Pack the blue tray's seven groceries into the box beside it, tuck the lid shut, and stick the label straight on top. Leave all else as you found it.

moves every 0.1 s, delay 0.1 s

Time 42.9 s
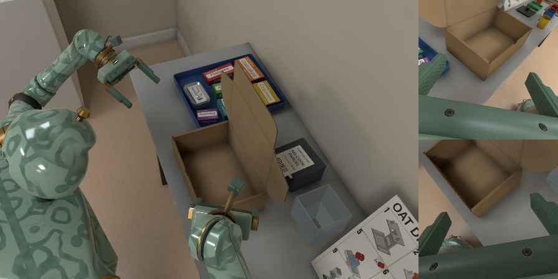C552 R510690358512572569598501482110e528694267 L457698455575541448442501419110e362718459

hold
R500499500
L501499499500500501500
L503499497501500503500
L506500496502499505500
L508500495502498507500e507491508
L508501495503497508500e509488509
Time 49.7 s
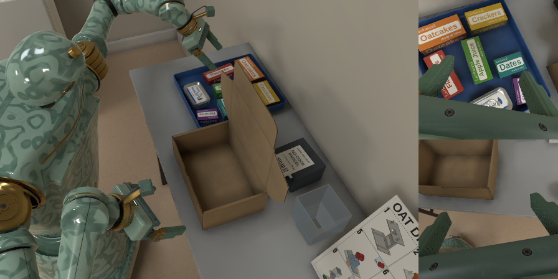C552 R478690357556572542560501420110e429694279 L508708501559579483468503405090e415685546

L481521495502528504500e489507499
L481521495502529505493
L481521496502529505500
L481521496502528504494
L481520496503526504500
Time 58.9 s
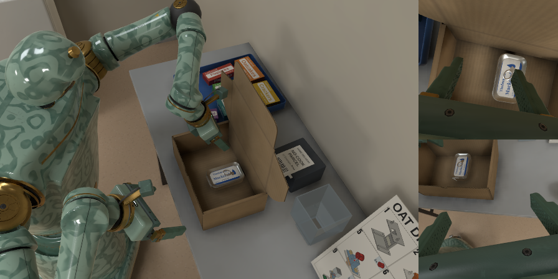C552 R479690357556571542560501420110e429694279 L509718434543589514533499406068e482659501

L472501555499500506500
L475502556499500506500
L482503557499500506500
L490503558499500506500
L502504558499500506500
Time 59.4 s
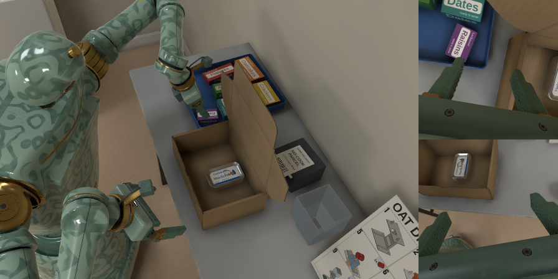C552 R478690357556571542560501420110e429694279 L497718464534593511532500405065e459667531

L513505556499500506497
L525506552499501506500
L534506549499501505500
L539507545499500504500
L539507541499500504500
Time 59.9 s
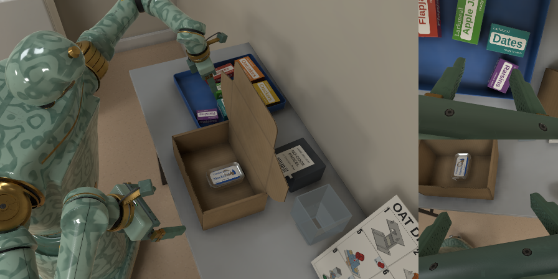C552 R478690357556571542559501420110e429694279 L509721492524597507530499405062e446675540

L532505534500500503500e510494497
L523503524501500502500
L513501514
L504501505500500500500
hold
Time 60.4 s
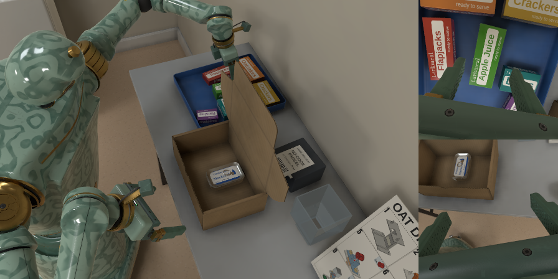C552 R479690357556572542559501420110e429694279 L522723505520598506530500405062e449673538

L500500500
L500502500
L500510500
L501519500
L501523501
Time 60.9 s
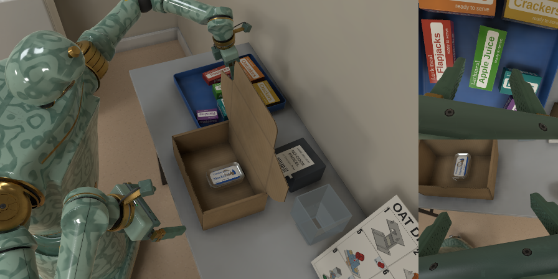C552 R478690357556572542559501420110e429694279 L523726505520598506530500405062e449674538

L501523501
L502522500
L502520500
L502517501
L502513501
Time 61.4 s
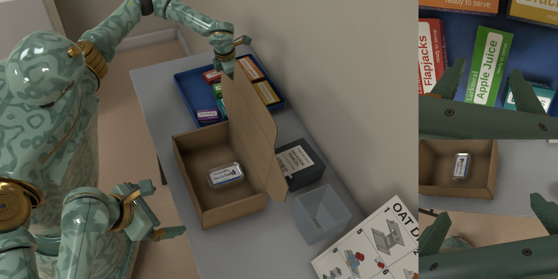C552 R479690357556572542559501420110e429694279 L524738506520598506530500405062e450677538

L501508500
L500502500
hold
L500499500500500500496
hold
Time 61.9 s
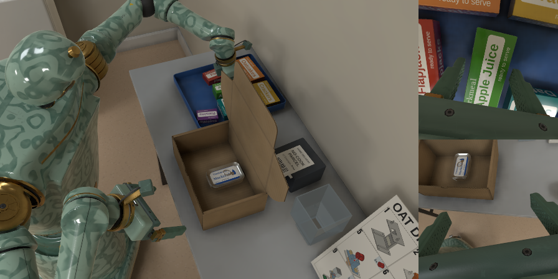C552 R478690357556572542559501420110e429694279 L525741506520598506530500405061e451677537

L499499500500500500496
hold
L499499500500500500496
L500500500
L500500500500500500496
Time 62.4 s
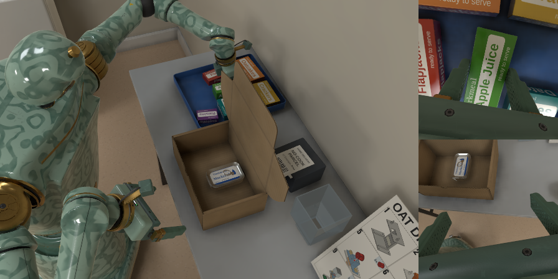C552 R478690357556572542559501420110e429694279 L524741506520598506530500405050e451677537

hold
L499499500500500500496
hold
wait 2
L500484500
L499468500500500500506
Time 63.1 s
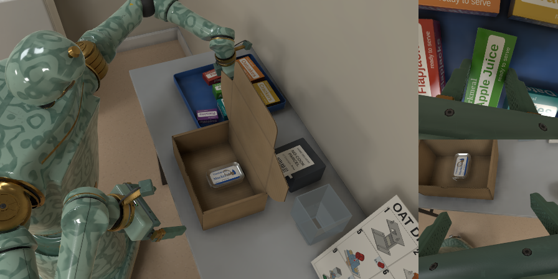C552 R479690357556572542559501420110e429694279 L524741506520598506530500405047e451677537

L496457497
L490455491
L479464480500499500500
L467475470
L461484465
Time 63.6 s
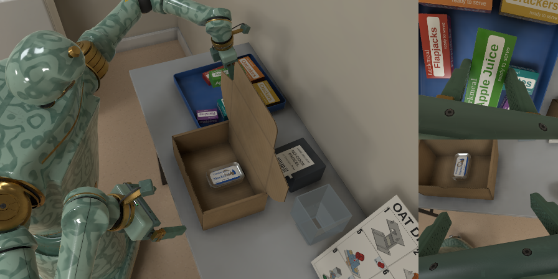C552 R479690357556572542559501420110e429694279 L518721500520598506531500405047e448674539

Re500499500 L459488462e497493500
L462490460
L465490456500499500500
L472492451
L481493448
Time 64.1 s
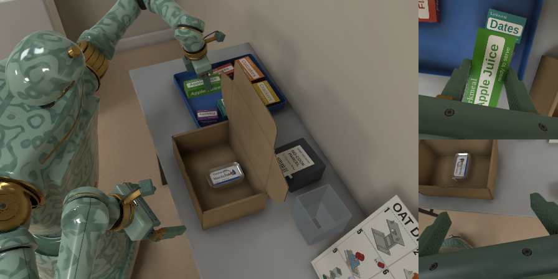C552 R478690357556572542559501420110e429693279 L498715478521598507532500405047e453668535

L491495446
L499497444e543479460
L507498444
L513498444499499500500
L516498446
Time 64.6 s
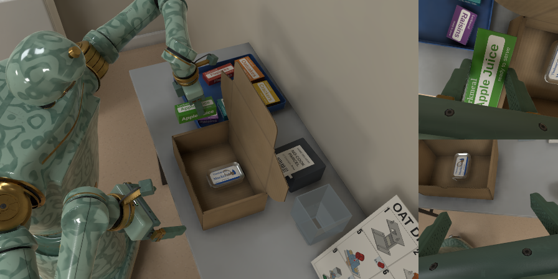C552 R479690357556572542559500420110e429694279 L497713448520598507532500405047e475658513

L517499446
L518500446
L519500445
L518499445500499499500
L518499445
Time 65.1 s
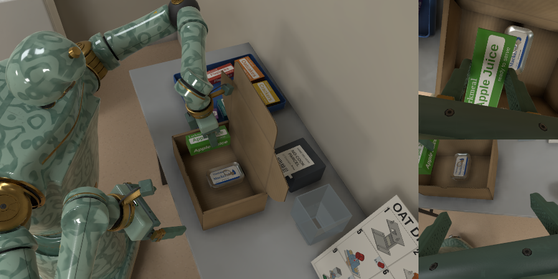C552 R479690357556572542559500420110e429693279 L506713419519598507533500406047e488656483

L517499447
L516499451
L512499462
L508499475
L504499487
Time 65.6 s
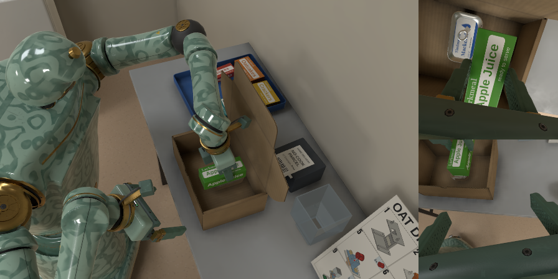C552 R479690357556572542559501420110e429694279 L514713394519598508534501406047e489657460

hold
hold
L499499500
L499501500
L499509500
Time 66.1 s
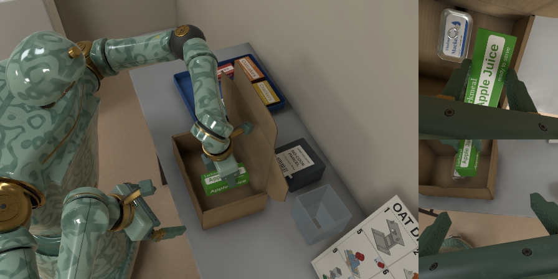C552 R479690357556572542559501420110e429694279 L515713392520598507534500406047e489657459

L499519501
L499528501
L499532501
L500533500
L499533500
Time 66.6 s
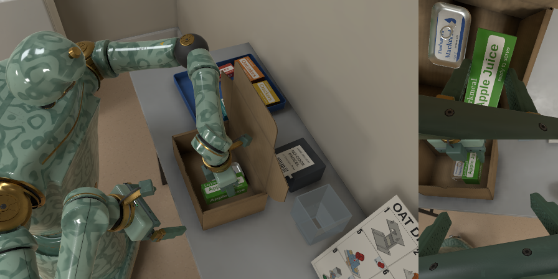C552 R479690357556572542559501420110e429694279 L515729392520598507534500406047e492666459

L499531500
L499526501
L499518500
L499511500
L499504500
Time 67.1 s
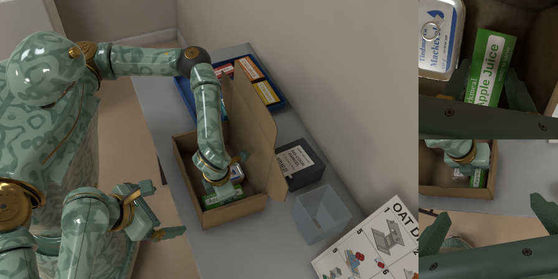C552 R479690357556572542559501420110e429694279 L515742392520598507534500406047e493674458

hold
hold
L499501500500500500510
L499501500500500500507
hold
hold
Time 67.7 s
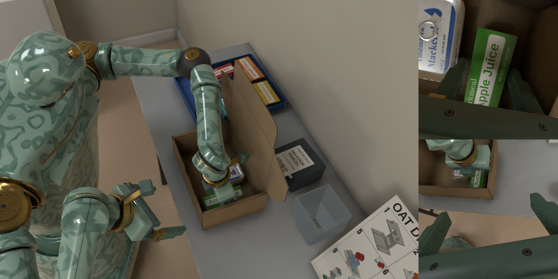C552 R479690357556572542559501420110e429694279 L515742392520598507534500406054e493675459

hold
hold
L499483500
L498466500
L497456502
L495454506500502501500
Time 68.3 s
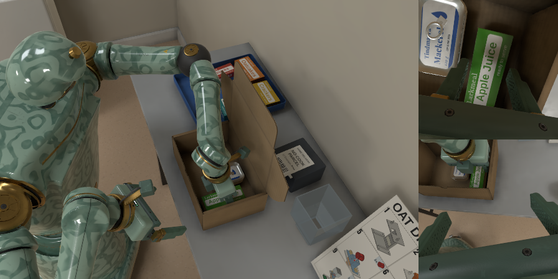C552 R478690357556572542559501420110e429694279 L515733392520598507534500406054e492667460

L488461522500506501500
L480472538501511501503
L476483550501515501500
L474491555501516502500
L472494557501517502500
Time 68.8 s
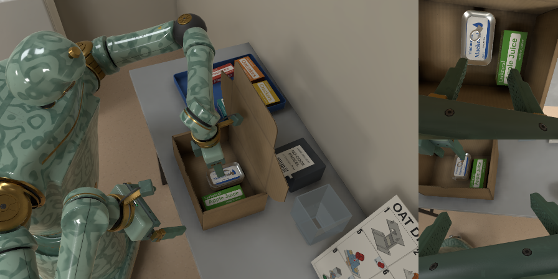C552 R478690357556571542560501420110e429694279 L506716410520598504516500401057e488658483

L472495558501517502500
L472495557501517502500
L472495557501517502503
L474495557502517502500
L477496558502518502500
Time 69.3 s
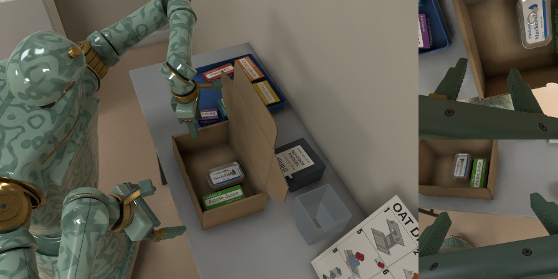C552 R479690357556571542560501420110e429694279 L492713441519598498484501401060e472659517

L488498559501521503500
L502501559501522503500
L521504553502522502500
L537507545502522502503
L549510535502520502500e499502500
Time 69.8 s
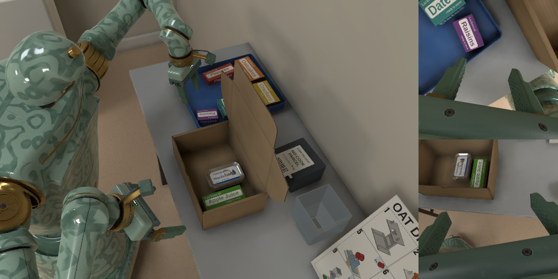C552 R478690357556571542560501420110e429694279 L494713471514599493446501416062e450670537

L555511528502518501500
L557511524501518501500
L559512523501518501500
L560512523501517500500
L559511523501517500500
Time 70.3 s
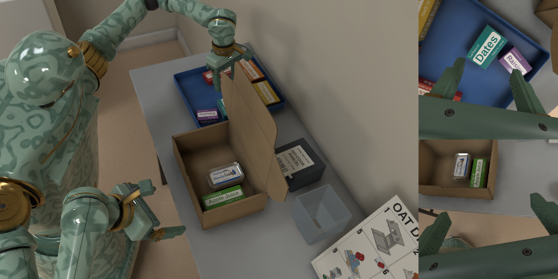C552 R478690357556572542559500420110e428693279 L524719485507599490421500439063e461668530

L557511523502516500500
L555510522502515500500
L543509517501512500500
L530506512501509499500
L515503507
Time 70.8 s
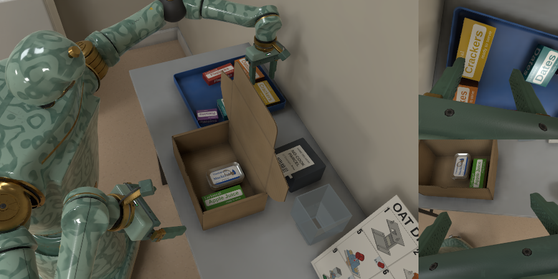C552 R479690357556572542559501420110e429693279 L551724495503599489407499462063e478668512

L505501503
hold
hold
L500512501500501500500
L500524502
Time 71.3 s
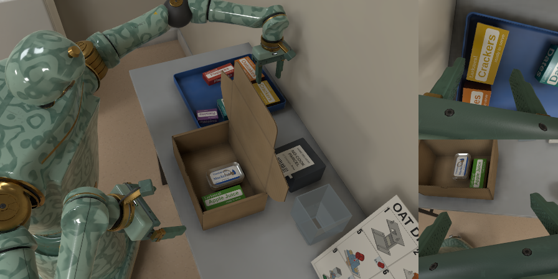C552 R478690357556572542559501420110e428693279 L553725497504599490407500464063e479670511

L499529502
L499527501500501500500
L499521500
L500516500
L500513499
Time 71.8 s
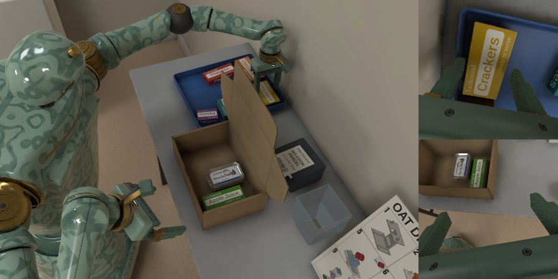C552 R479690357556572542559501420110e428693279 L553739497503599490406499466063e480676511

L500510499
hold
L500501500
hold
L499499500500500500496
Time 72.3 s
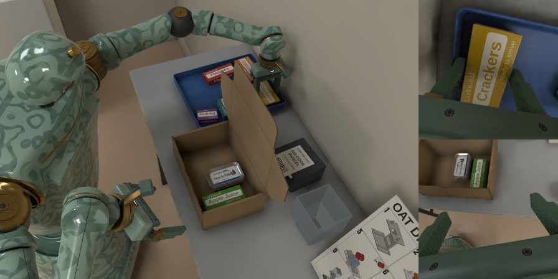C552 R478690357556572542559501420110e428693279 L554743497503599490406499466063e480678511

hold
hold
L500500500500500500496
hold
L499500500500500500496
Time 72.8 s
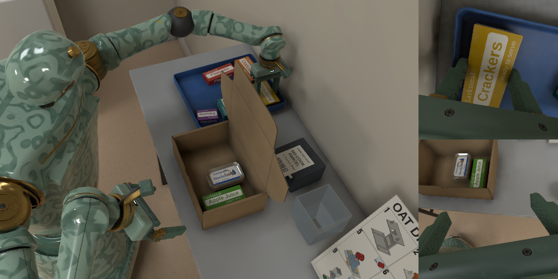C552 R478690357556572542559501420110e428693279 L553743497503599490406499466056e480678511

hold
L499500500500500500496
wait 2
L500483500
L499466500
L492455499500498500500
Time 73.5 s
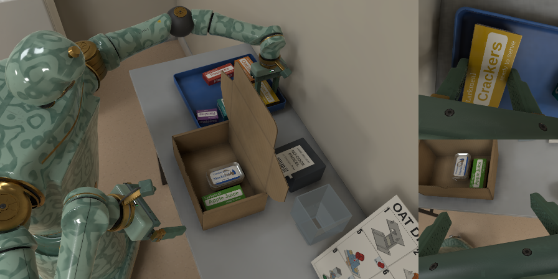C552 R479690357556572542559501420110e429693279 L554738497503599490406499466054e480674511

L482455498500494500500
L466467496500489500506e473480529
L451480494500484500500
L443489493500482500500
L441492492499481501500
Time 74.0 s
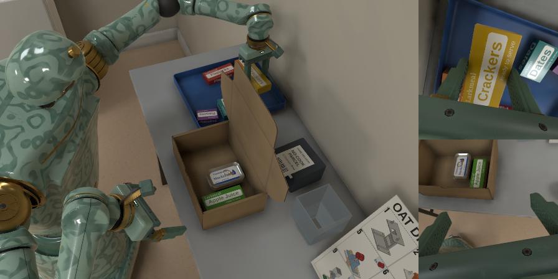C552 R479690357556572542560501420110e428694279 L537721495506599491414501448054e463667528

L441493492499480501500
L442493492500480501500
L441493491500480501500
L442492488499479501500
L446493480499476501500
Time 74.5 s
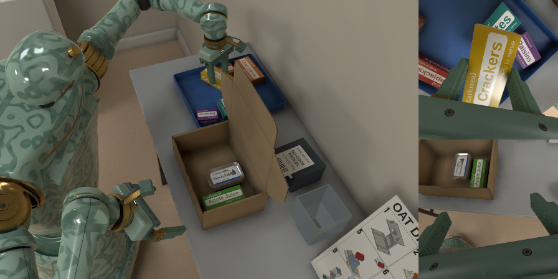C552 R478690357556572542560501420110e428694279 L505717491509599494439500421053e443674540

L452494470500474501500
L467495458500473501500
L482496448500473500500e535475482
L498498444500475500500e549467469
L509498443499478500500
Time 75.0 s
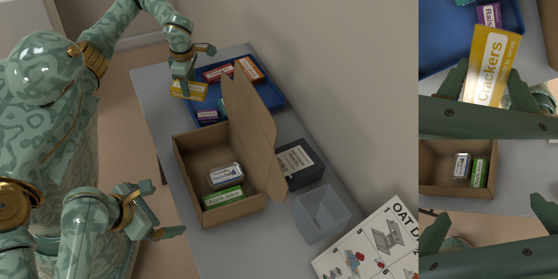C552 R478690357556572542559501420110e429694279 L487715470511599499484501401053e454666534

L514499442499480500500
L516500442499480500500
L517500443499480500500
L516500445499482499500
L512499455499486499500
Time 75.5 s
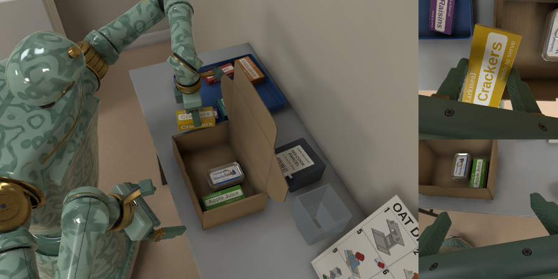C552 R479690357556572542559500420110e429693279 L495715439510599503522501402053e479658506

L508499468499490500500
L504500484499494500500
hold
L500499499
hold
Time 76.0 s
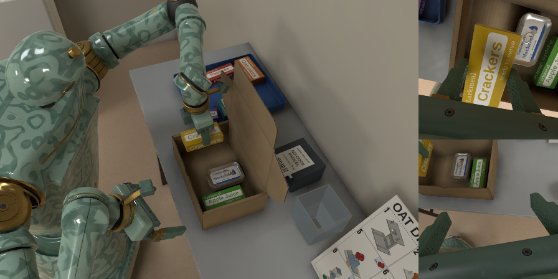C552 R479690357556572542559501420110e429694279 L498715428510599504534500406053e483658498

L500501500
L503509501500501500500
L506519502
L505527502
L502531501e504515501
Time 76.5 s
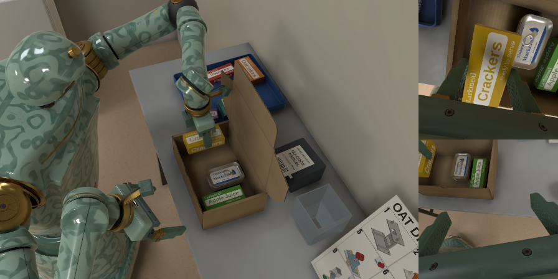C552 R478690357556572542559501420110e429694279 L500721428510599504534500406053e485662498

L500533500e504515500
L499533500
L499531500
L499528500
L499519500
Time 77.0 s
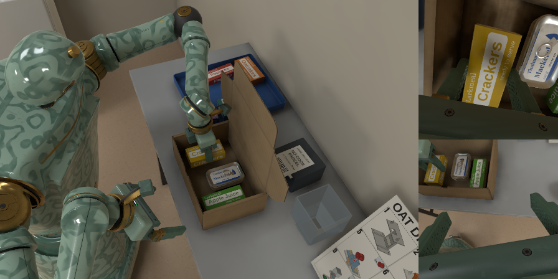C552 R479690357556572542559501420110e428693279 L501739428510599504534501406053e487671497

L499511500
L500504500
hold
hold
L500499500500500500500
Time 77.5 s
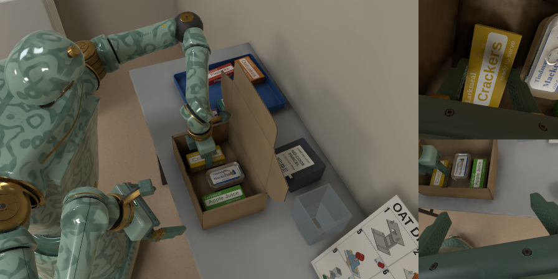C552 R479690357556572542559501420110e428693279 L501743428510599503534500406053e487673497

hold
hold
hold
L499500500500500500510
L499500500500500500508
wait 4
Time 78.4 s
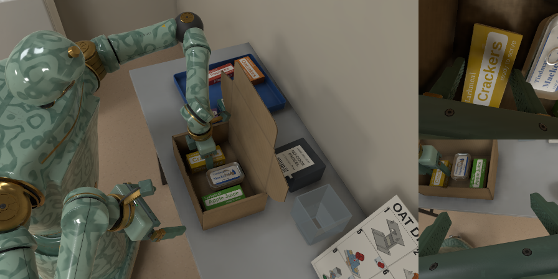C552 R478690357556572542559501420110e428693279 L501743428510599504534500406063e487673497

hold
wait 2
L498484500
L496468500
L495457500
L494455503500502499500
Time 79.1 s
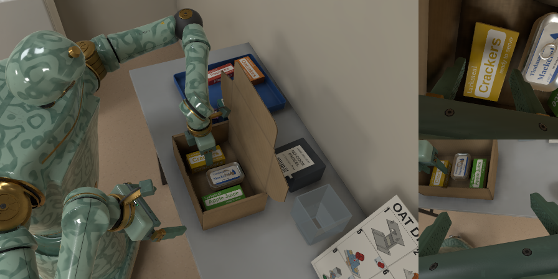C552 R478690357556572542559501420110e428693279 L500734428510599503534500406061e486667498

L487460516499507498500
L481470532498512496503
L480484546498517494500
L484495554497520493500
L496502558497522493500
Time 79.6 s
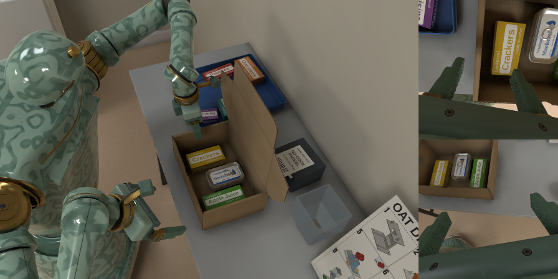C552 R478690357556571542560501420110e428694279 L492718444518598497513495401064e469663521

L508504558497522493500
L519504556497522492500
L526505555498522492500
L531506553498521492500
L532506552497520493500
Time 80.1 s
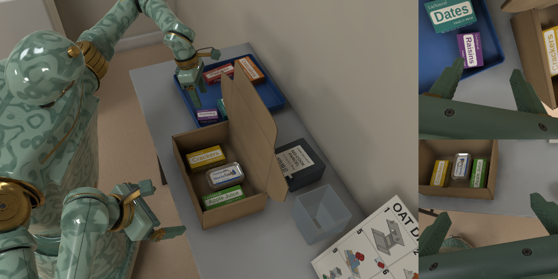C552 R478690357556571542560501420110e428694279 L501720475528594481471489405064e439678542

L533505552497520492500
L533505553498521492500
L533505552498520492500
L533505553497520492500
L532505552497520492500
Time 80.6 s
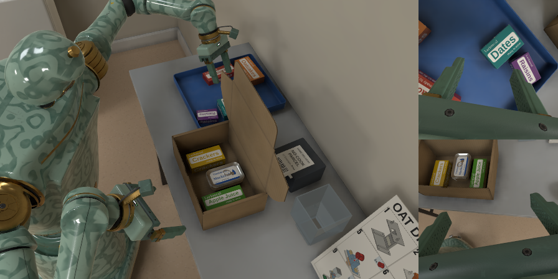C552 R478690357556571542559501420110e428693279 L519723503530588464435491424064e434681544

L532505552497520492500
L530505548498518493500e534490489
L527505545498517493500e542488484
L521503536499513494500
L517502527500509496500
